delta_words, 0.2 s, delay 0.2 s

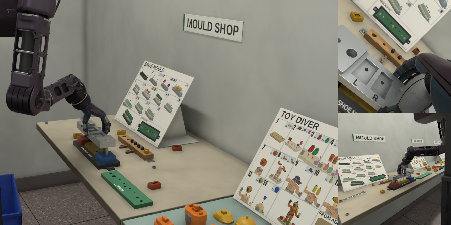R -242 508 1541, 0 100 -1, 87 0 49, 50, tips 12 8 104, 17 71 105, 3 71 105, -11 71 102, -23 67 92. Base. Camera 594, 1 27 96, 100 -4 0

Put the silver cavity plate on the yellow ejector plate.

R down 24 away 1 tipaway 0 close 15t501530493i500483498m500490498r500495500l500500500
